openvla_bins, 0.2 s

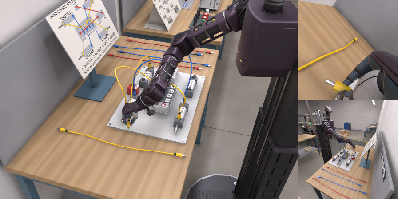R -90 104 1302, -11 79 61, -99 -14 0, 1, tips 12 30 104, 13 50 105, 6 38 53, -9 35 48, -18 35 43. Base. Camera 1839, -1 -77 -64

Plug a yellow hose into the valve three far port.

128 127 128 128 128 128 0 128 128 128 128 128 128 128 128 128 128 129 127 128 128 128 128 128 128
